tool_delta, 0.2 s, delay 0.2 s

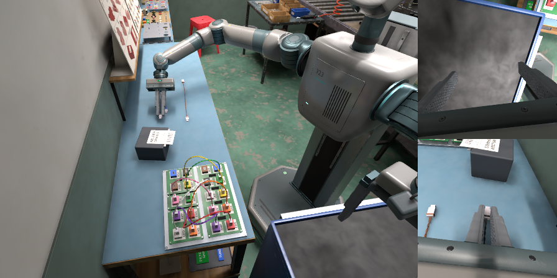R -232 674 865, 2 59 -81, -100 3 -1, 13. L 308 445 171, 0 100 0, -47 0 88, 128. Base. Camera 1509, -1 70 72, 100 1 0

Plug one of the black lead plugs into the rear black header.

R551468511501480527487 L500500500500500500500 B500500500
